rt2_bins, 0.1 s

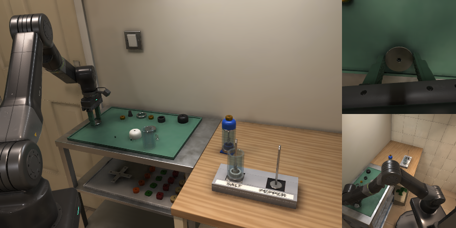R 207 606 27, 0 0 -100, -42 -91 0, 49. Base. Camera 364 -651 603, 14 89 -43, 98 -19 -7

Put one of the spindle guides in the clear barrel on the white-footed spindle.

0 130 124 134 128 128 128 165 128 128 128
